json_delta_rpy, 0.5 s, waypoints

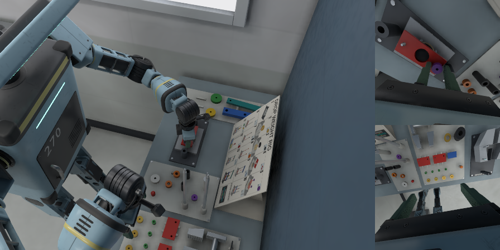R 387 -192 312, 0 0 -100, 0 -100 0, 110. L 442 241 59, 0 -1 -100, 36 -93 0, 32. Base. Camera 593 -460 1182, -12 57 -81, 98 22 1

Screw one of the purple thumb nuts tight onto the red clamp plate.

{"right": {"position": {"x": 0.0, "y": 0.1, "z": -0.3}}, "left": {"position": {"x": -0.3, "y": -0.4, "z": -1.1}, "rotation": {"roll": 0.1, "pitch": 0.0, "yaw": 62.8}}, "base": {"forward": 0.0, "left": -0.5, "turn_left": 0.0}}
